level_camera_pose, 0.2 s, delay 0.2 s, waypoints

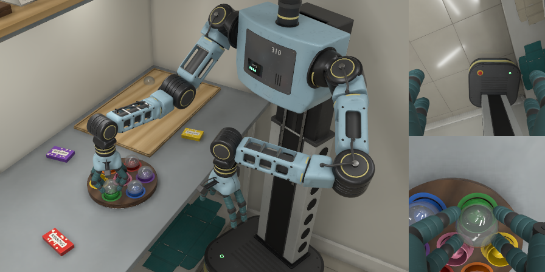R -278 985 1070, 0 100 0, -98 0 -22, 34, tips 19 -25 130, 19 25 131, -19 24 131, -19 -24 130. L 68 916 909, 0 100 0, -64 0 77, 112, tips 19 66 131, 19 -66 131, -19 -66 131, -19 66 131. Base. Camera 1051, 1 59 80, 100 -2 0
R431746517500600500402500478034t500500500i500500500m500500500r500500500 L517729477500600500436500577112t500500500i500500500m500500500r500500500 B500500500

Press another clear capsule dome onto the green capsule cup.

R431751517500600500402500478019t500509497i500485495m500485495r500514496
